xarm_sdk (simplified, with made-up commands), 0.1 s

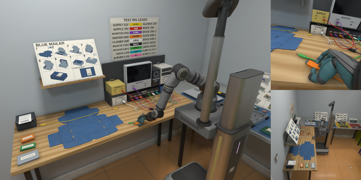R 307 413 -5, 20 54 -82, 94 -34 0, 7, tips 15 25 90, 15 53 92, 5 36 62. Base. Camera -639 969 753, 80 -45 -40, -50 -87 -1
arm.set_servo_cartesian([306.8, 413.5, -4.8, 179.6, -35.2, 70.4])
arm.set_gripper_position(71)
arm.move_thumb(15.2, 25.2, 90.2)
arm.move_index(15.3, 52.5, 91.5)
arm.move_middle(5.2, 36.4, 61.9)
base.move(0.0, 0.0, 0.0)

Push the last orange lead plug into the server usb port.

arm.set_servo_cartesian([306.1, 413.6, -6.9, 179.8, -35.1, 70.4])
arm.set_gripper_position(68)
arm.move_thumb(14.2, 23.2, 90.3)
arm.move_index(14.3, 52.5, 91.6)
arm.move_middle(5.2, 36.5, 62.0)
